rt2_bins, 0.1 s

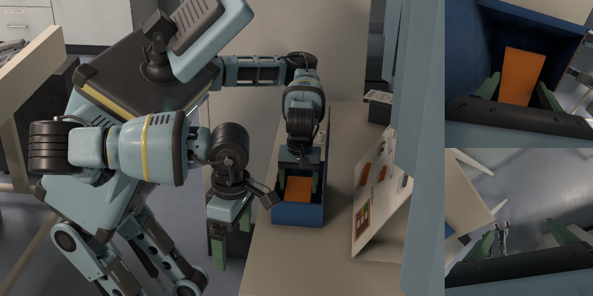R 480 -411 302, 0 0 -100, 0 -100 0, 110. L 429 156 58, -1 1 -100, -97 -22 1, 77. Base. Camera 873 -1289 1085, -36 78 -51, 92 40 -4

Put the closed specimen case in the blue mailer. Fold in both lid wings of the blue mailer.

0 128 128 128 128 128 128 0 127 128 142 128 128 128 77 128 128 128
